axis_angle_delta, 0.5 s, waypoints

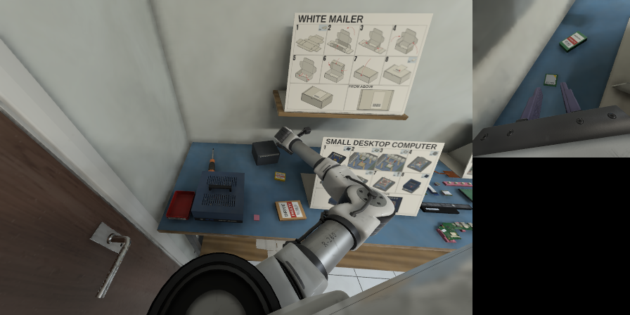R 737 -511 71, 21 -68 -70, -96 -29 -1, 36. Base. Head -16 45. Camera 248 -23 624, 68 -20 -71, -28 -96 0

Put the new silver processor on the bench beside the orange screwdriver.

position: 2.8 -4.9 -2.9; rotation: 0.56 0.08 -0.82 23.4
head: 0.1 0.0
